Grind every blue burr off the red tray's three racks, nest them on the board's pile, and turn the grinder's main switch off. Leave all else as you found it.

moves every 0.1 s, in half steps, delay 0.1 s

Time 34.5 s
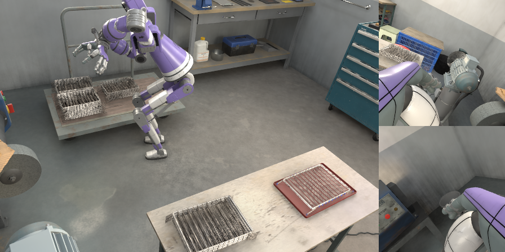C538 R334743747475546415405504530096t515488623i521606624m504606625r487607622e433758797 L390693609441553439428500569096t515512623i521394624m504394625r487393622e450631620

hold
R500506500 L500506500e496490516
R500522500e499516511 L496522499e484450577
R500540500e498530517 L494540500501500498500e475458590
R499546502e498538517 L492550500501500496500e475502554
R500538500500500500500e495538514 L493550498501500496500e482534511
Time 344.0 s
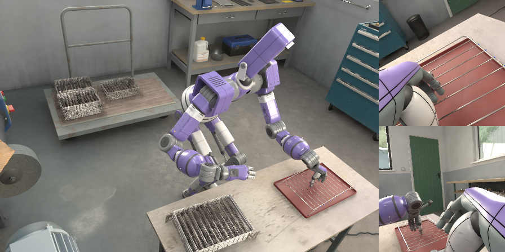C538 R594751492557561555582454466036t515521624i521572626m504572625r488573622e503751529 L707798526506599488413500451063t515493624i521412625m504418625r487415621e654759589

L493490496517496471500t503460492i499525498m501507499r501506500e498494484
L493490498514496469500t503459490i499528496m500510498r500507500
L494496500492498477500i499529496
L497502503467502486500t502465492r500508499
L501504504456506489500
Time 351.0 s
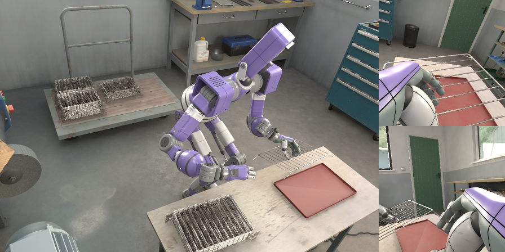C538 R594751492557561555582454466036t515521624i521572626m504572625r488573622e503751529 L668765541540564434414501448051t516486623i522414624m504425624r487423621e632771624

hold
B500499498
B501497493
B502495487
B503493480
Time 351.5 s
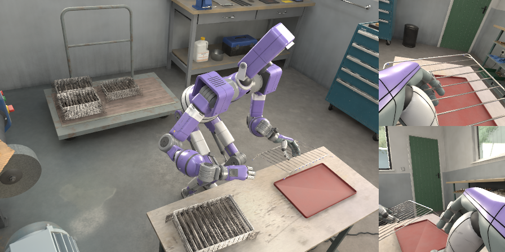C538 R593751491557561555582454465036t515521624i521572626m504572625r488573622e503751529 L668765540540564434414501449051t516486623i522414624m504425624r487423621e632771624

B504491474
B504489468
B505486462
B506484455
B507482449
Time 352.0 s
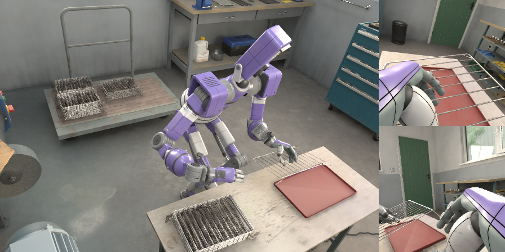C538 R578751485562561548578454457036t515521624i521572626m504572625r488573622e492751531 L657765526533564431409501458051t516486623i522414624m504425624r487423621e630771613

Li498529496m501502500r501504500 B507480444
B508478440
B508477436
Li500528497 B509475430
B509474428
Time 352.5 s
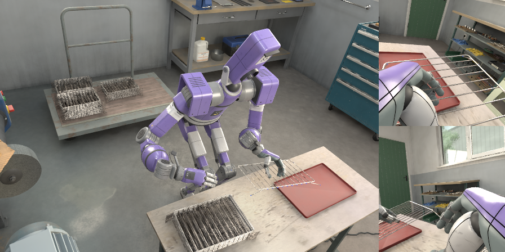C538 R550751477570561536569454444036t515521624i521572626m504572625r488573622e471751539 L635765503520564426403501475051t516486623i520414624m504425624r488423621e623771591

B510472422
B510471419
B510470417
B510469414
B510468412
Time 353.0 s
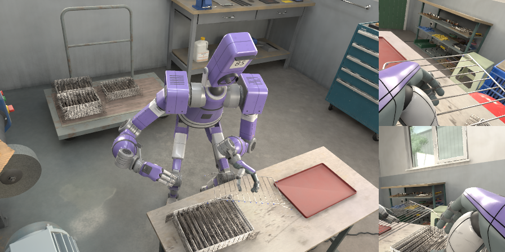C538 R502751475578561514549454426036t515521624i521572626m504572625r488573622e447751556 L591765475497564423400501505052t516486623i521414624m505425624r488423621e607771564

B511468411
B511468411
B511468412
B510468411
B510468411
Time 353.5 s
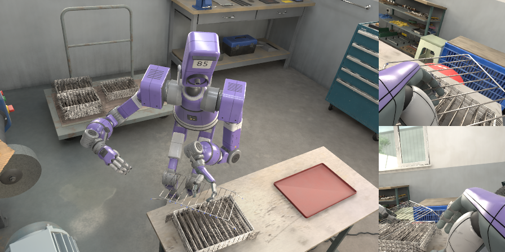C538 R452751490578561488523454414036t515521624i521572626m504572625r488573622e426751584 L536765461473564428407501536052t516486623i521414624m505425624r488423621e580771541

B511468412
B511468412
B510470416
B510470417
B510471419
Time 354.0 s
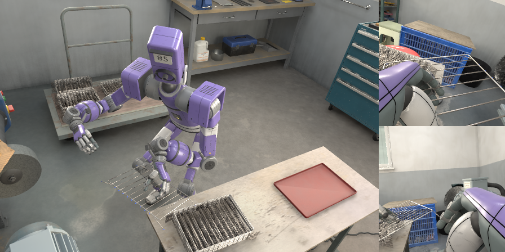C538 R410751518571561465495454411036t515521624i521572626m504572625r488573622e415751616 L481765465452564440422501563052t516486623i521414624m505425624r488423621e548771527

B510472424
B509474428
B508475430
B508477435
B508478439
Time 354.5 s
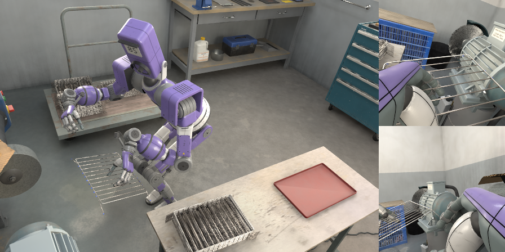C538 R385751549560561448474454415036t515521624i521572626m504572625r488573622e413751645 L441765480439564454440501580052t516486623i521414624m505425624r488423621e518771524

B507481446
B507483450
B506484456
B505486461
B504488468
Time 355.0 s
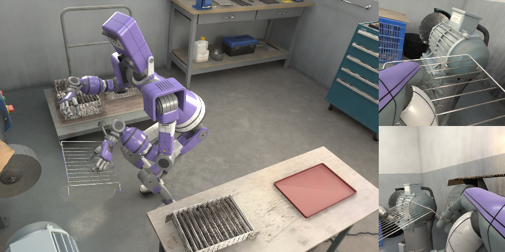C538 R370751581547561437456454423036t515521624i521572626m504572625r488573622e417751666 L409765501430564468459501591052t516486623i521414624m505425624r488423621e496771526

B504491474
B503494481
B502496487
hold
hold
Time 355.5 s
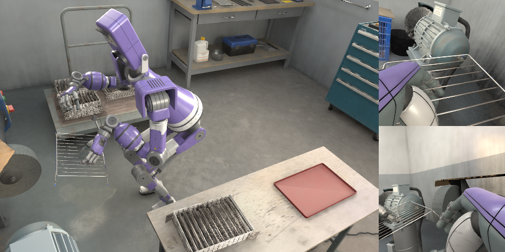C538 R366751594542561433449454427036t515521624i521572626m504572625r488573622e421751675 L398765511428564474467501594052t516486623i521414624m505425624r488423621e487771529

hold
hold
hold
hold
hold
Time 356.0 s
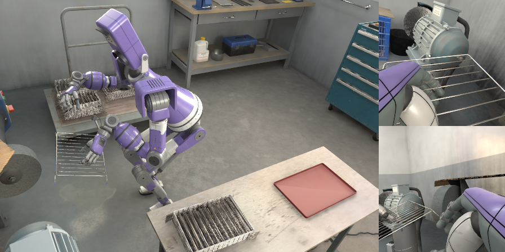C538 R365751595542561433449454427036t515521624i521572626m504572625r488573622e421751675 L398765511427564475468501595052t516486623i521414624m505425624r488423621e487771529

hold
hold
hold
hold
hold
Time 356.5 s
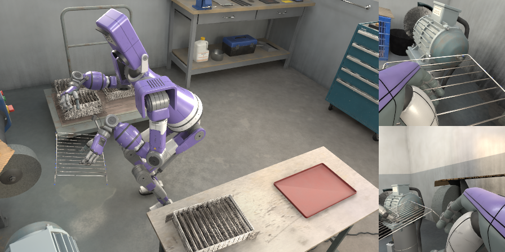C538 R365751595542561433449454427036t515521624i521572626m504572625r488573622e421751675 L398765511427564475468501595052t516486623i521414624m505425624r488423621e487771529

hold
Lm500502500r499505499
hold
hold
Lr500501501
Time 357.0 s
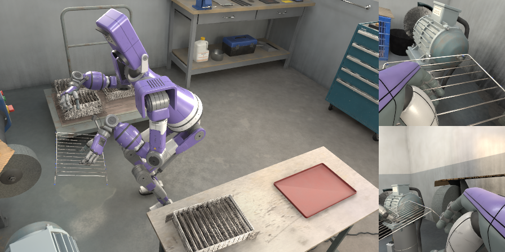C538 R365751595542561433449454427036t515521624i521572626m504572625r488573622e421751675 L398765511427564475468501595052t516486623i521414624m504424625r487424620e487771529

hold
hold
Lr500505499
hold
hold
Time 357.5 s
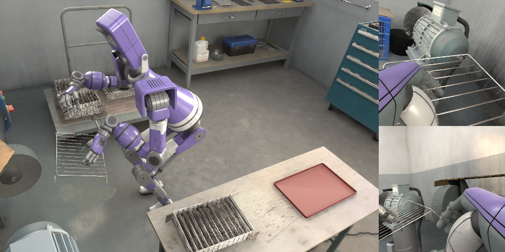C538 R365751595542561433449454427036t515521624i521572626m504572625r488573622e421751675 L398765511427564475468501595052t515486623i521414624m504424625r487423621e487771529

Lr500502500
hold
hold
Lt503465492r500504500
hold
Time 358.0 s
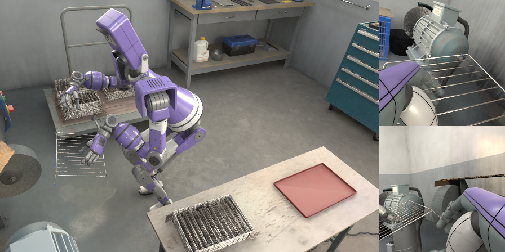C538 R365751595542561433449454427036t515521624i521572626m504572625r488573622e421751675 L398765511427564475468501595052t515486623i521414624m504424625r487423620e487771529

hold
hold
hold
hold
hold
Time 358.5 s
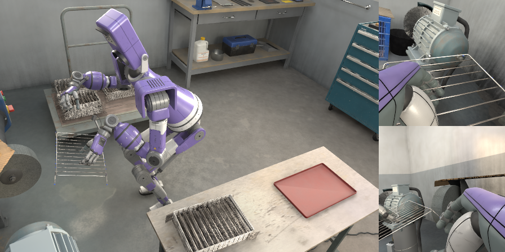C538 R365751595542561433449454427036t515521624i521572626m504572625r488573622e421751675 L398765511427564475468501595052t515486623i521414624m504424625r487424620e487771529

hold
hold
hold
hold
hold
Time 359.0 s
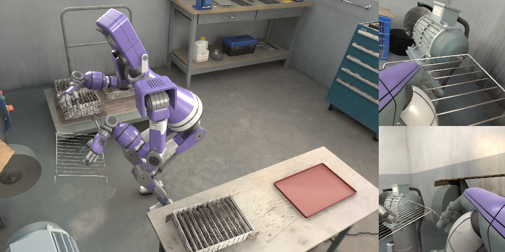C538 R365751595542561433449454427036t515521624i521572626m504572625r488573622e421751675 L398765511427564475468501595052t515486623i521414624m504424625r487424620e487771529

hold
hold
hold
hold
hold
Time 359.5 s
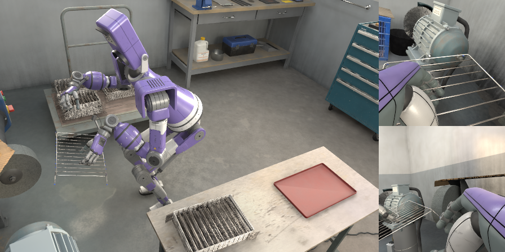C538 R365751595542561433449454427036t515521624i521572626m504572625r488573622e421751675 L398765511427564475468501595052t515486623i521414624m504424625r487424620e487771529

hold
hold
hold
hold
hold
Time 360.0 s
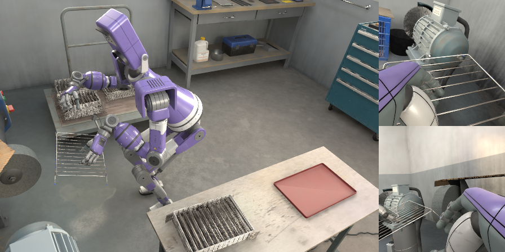C538 R365751595542561433449454427036t515521624i521572626m504572625r488573622e421751675 L398765511427564475468501595052t515486623i521414624m504424625r487424620e487771529

hold
hold
hold
hold
hold
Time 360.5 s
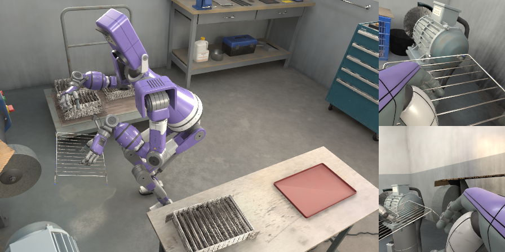C538 R365751595542561433449454427036t515521624i521572626m504572625r488573622e421751675 L398765511427564475468501595052t515486623i521414624m504424625r487424620e487771529

hold
hold
hold
hold
Lm500503499
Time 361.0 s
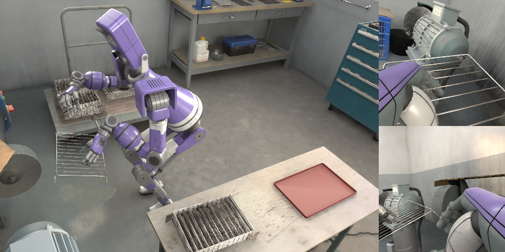C538 R365751595542561433449454427036t515521624i521572626m504572625r488573622e421751675 L398765511427564475468501595052t515486623i521414624m504424625r487424620e487771529

hold
hold
hold
hold
hold
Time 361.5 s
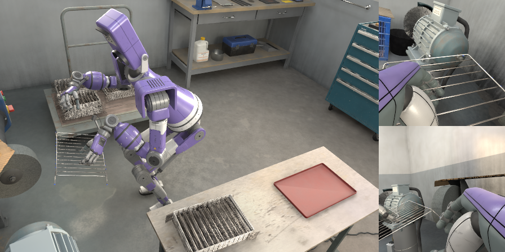C538 R365751595542561433449454427036t515521624i521572626m504572625r488573622e421751675 L398765511427564475468501595051t515486623i521414624m504425624r487424620e487771529

hold
hold
hold
hold
hold
